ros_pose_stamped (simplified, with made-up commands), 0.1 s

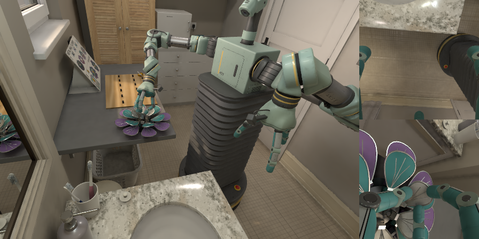R 558 -62 113, 47 59 -66, 88 -27 38, 26, tips 0 -20 145, 19 10 146, -19 10 146. L 373 477 275, 0 0 -100, 40 -91 0, 142, tips 0 82 147, 71 -41 147, -71 -41 147. Base. Camera 819 707 645, -44 -69 -58, -87 48 9
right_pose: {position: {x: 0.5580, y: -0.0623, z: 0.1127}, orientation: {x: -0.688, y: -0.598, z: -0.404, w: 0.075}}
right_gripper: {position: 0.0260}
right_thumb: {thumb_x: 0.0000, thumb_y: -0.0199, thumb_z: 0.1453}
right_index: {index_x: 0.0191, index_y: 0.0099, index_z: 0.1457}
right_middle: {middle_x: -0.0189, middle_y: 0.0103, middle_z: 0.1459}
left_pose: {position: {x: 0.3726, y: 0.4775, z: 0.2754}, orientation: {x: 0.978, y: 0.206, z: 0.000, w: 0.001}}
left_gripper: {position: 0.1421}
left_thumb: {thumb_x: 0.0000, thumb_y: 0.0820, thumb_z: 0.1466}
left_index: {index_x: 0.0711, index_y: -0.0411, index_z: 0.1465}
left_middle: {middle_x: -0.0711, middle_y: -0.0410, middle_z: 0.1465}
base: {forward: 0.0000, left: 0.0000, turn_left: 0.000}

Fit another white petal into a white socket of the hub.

right_pose: {position: {x: 0.5567, y: -0.0636, z: 0.1125}, orientation: {x: -0.688, y: -0.598, z: -0.404, w: 0.075}}
right_gripper: {position: 0.0111}
right_thumb: {thumb_x: 0.0000, thumb_y: -0.0137, thumb_z: 0.1425}
right_index: {index_x: 0.0092, index_y: 0.0056, index_z: 0.1409}
right_middle: {middle_x: -0.0088, middle_y: 0.0053, middle_z: 0.1409}
left_pose: {position: {x: 0.3727, y: 0.4772, z: 0.2755}, orientation: {x: 0.978, y: 0.206, z: 0.000, w: 0.000}}
base: {forward: -0.0001, left: -0.0002, turn_left: 0.000}
